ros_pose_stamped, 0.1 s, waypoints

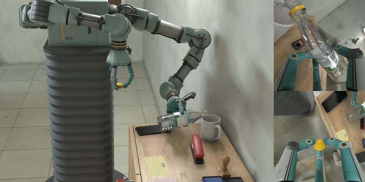R 418 175 261, 0 0 -100, 85 53 0, 26, tips 0 -21 145, 19 11 146, -18 11 146. L 423 434 97, 98 6 -19, 19 -5 98, 43, tips 0 46 147, 9 -19 141, -10 -19 142. Camera 1843 121 815, -92 8 -38, 8 100 1
right_pose: {position: {x: 0.4184, y: 0.1751, z: 0.2612}, orientation: {x: 0.484, y: 0.875, z: -0.002, w: 0.000}}
right_gripper: {position: 0.0264}
right_thumb: {thumb_x: 0.0000, thumb_y: -0.0207, thumb_z: 0.1455}
right_index: {index_x: 0.0190, index_y: 0.0107, index_z: 0.1455}
right_middle: {middle_x: -0.0181, middle_y: 0.0106, middle_z: 0.1456}
left_pose: {position: {x: 0.4231, y: 0.4340, z: 0.0967}, orientation: {x: 0.544, y: 0.544, z: 0.478, w: 0.422}}
left_gripper: {position: 0.0432}
left_thumb: {thumb_x: 0.0000, thumb_y: 0.0460, thumb_z: 0.1470}
left_index: {index_x: 0.0094, index_y: -0.0189, index_z: 0.1415}
left_middle: {middle_x: -0.0100, middle_y: -0.0192, middle_z: 0.1417}

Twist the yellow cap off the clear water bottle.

right_pose: {position: {x: 0.4182, y: 0.1752, z: 0.2609}, orientation: {x: 0.484, y: 0.875, z: -0.002, w: 0.001}}
right_gripper: {position: 0.0110}
right_thumb: {thumb_x: 0.0010, thumb_y: -0.0129, thumb_z: 0.1419}
right_index: {index_x: 0.0082, index_y: 0.0037, index_z: 0.1406}
right_middle: {middle_x: -0.0102, middle_y: 0.0069, middle_z: 0.1424}
left_pose: {position: {x: 0.4234, y: 0.4328, z: 0.1014}, orientation: {x: 0.534, y: 0.549, z: 0.473, w: 0.435}}
left_gripper: {position: 0.0280}
left_thumb: {thumb_x: 0.0000, thumb_y: 0.0271, thumb_z: 0.1431}
left_index: {index_x: 0.0135, index_y: -0.0081, index_z: 0.1416}
left_middle: {middle_x: -0.0141, middle_y: -0.0083, middle_z: 0.1419}
